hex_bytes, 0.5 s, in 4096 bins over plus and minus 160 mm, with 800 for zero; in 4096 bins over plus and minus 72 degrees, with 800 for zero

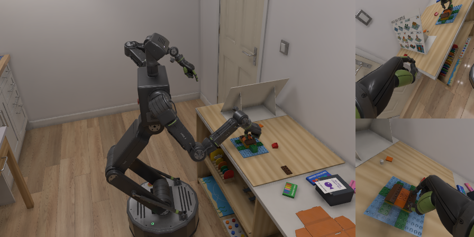R 382 1035 1442, -5 98 20, 96 0 27, 14, tips 15 25 124, 15 64 125, 7 44 74, -10 40 66, -21 39 59. L 40 887 1974, 2 100 0, -96 1 28, 0, tips 33 -78 94, 29 -110 121, 5 -41 64, -9 -38 59, -22 -37 54. Base. Camera 1118, -2 52 85, 100 5 0

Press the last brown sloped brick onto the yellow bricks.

800800800800800800FFF8098907D381376B7D38008007F28018037F47FE8067F3800800800800800800FFF800800800800800800800800800800800800800800800800800800
